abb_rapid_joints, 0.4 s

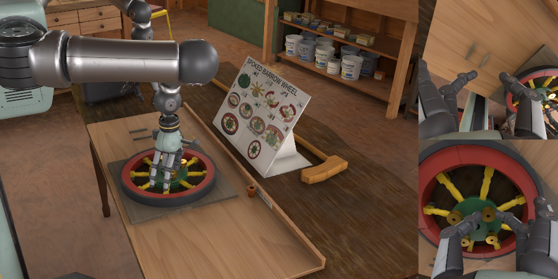R joints 89 22 -116 110 -67 -11 -46, 424 -92 839, 2 -2 -100, -74 -67 0, 20, tips 0 -20 144, 23 85 142, 0 18 146, -23 84 142. L joints 109 48 -127 118 -64 2 -84, 453 258 925, 0 -1 -100, 50 -86 1, 40, tips 0 29 145, 23 -103 129, 0 -28 146, -23 -103 129. Torso joints 775. Base. Camera 84 -1168 1587, 34 80 -49, 92 -40 0
T_ROB_R: MoveAbsJ [88.7,22.4,-115.6,110.4,-66.8,-11.1,-45.5], vmax, fine, tool0;
T_ROB_R: g_MoveTo 19.9;
T_ROB_R: Set_thumb [0.0,-19.6,144.2];
T_ROB_R: Set_index [23.0,85.0,141.7];
T_ROB_R: Set_middle [0.0,18.0,146.2];
T_ROB_R: Set_ring [-23.0,84.2,142.3];
T_ROB_L: MoveAbsJ [109.4,48.1,-126.5,118.0,-64.5,1.7,-83.6], vmax, fine, tool0;
T_ROB_L: g_MoveTo 39.7;
T_ROB_L: Set_thumb [0.0,29.4,144.6];
T_ROB_L: Set_index [23.0,-102.6,128.9];
T_ROB_L: Set_middle [0.0,-28.0,146.4];
T_ROB_L: Set_ring [-23.0,-102.7,128.7];
Set_torso [775.1];
Set_base [0.0,0.0,0.0];

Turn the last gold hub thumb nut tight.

T_ROB_R: MoveAbsJ [85.2,23.7,-110.6,110.2,-70.9,-13.2,-0.7], vmax, fine, tool0;
T_ROB_R: g_MoveTo 5.4;
T_ROB_R: Set_thumb [0.0,-4.6,138.4];
T_ROB_R: Set_index [23.0,78.4,144.8];
T_ROB_R: Set_middle [0.0,-6.3,135.4];
T_ROB_R: Set_ring [-23.0,79.4,144.7];
T_ROB_L: MoveAbsJ [109.5,48.2,-126.5,118.0,-64.5,1.8,-83.6], vmax, fine, tool0;
T_ROB_L: g_MoveTo 40.2;
T_ROB_L: Set_thumb [0.0,29.5,144.6];
T_ROB_L: Set_index [23.0,-102.7,128.8];
T_ROB_L: Set_middle [0.0,-28.0,146.2];
T_ROB_L: Set_ring [-23.0,-103.0,128.2];
Set_base [-0.1,0.1,0.0];
